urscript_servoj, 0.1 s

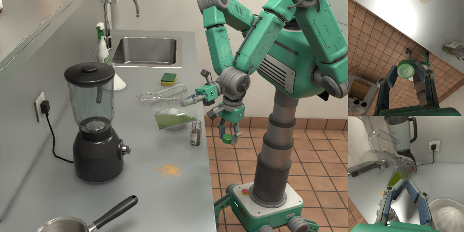R joints 126 -15 43 116 -155 -82 -7, 521 59 151, 96 25 -13, 18 -91 -38, 6. L joints 152 -10 -3 118 18 -35 11, 435 263 107, 0 -1 -100, 40 -92 0, 38. Torso joints 341. Camera 985 1174 807, -31 -80 -51, -94 34 2
servoj([2.2069, -0.2672, 0.7540, 2.0301, -2.7026, -1.4255, -0.1145]) # right
rq_move(242) # right
servoj([2.6512, -0.1777, -0.0449, 2.0604, 0.3188, -0.6156, 0.1880]) # left
rq_move(171) # left
set_torso([0.341])

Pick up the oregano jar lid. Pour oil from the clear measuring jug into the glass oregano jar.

servoj([2.2063, -0.2684, 0.7524, 2.0314, -2.7064, -1.4343, -0.1103]) # right
rq_move(252) # right
rq_move(192) # left
